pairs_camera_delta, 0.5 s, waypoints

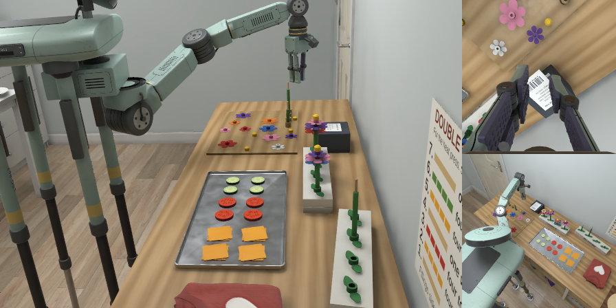R 243 -278 1677, 7 92 39, 76 -31 57, 25. Base. Camera 1479, -7 -91 -40

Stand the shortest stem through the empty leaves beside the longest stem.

position x=+0 y=+0 z=-1 rotation rx=+0.2 ry=+0.0 rz=+0.0 | base forward=-9 left=+20 turn_left=+4.8
